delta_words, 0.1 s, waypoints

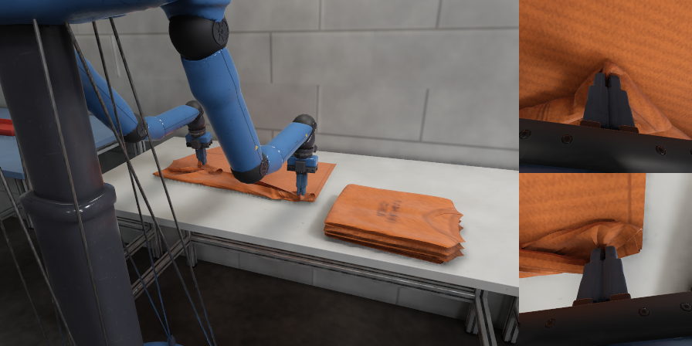R 125 562 1140, -4 99 -11, 95 0 -32, 4. L -255 557 1438, 4 99 13, 97 0 -24, 5. Base. Camera 599, -1 40 92, 100 3 0

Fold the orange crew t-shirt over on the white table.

R left 1 down 2 tipnear 1 open 2 L right 1 down 5 away 4 tipaway 0 close 5 B500500500
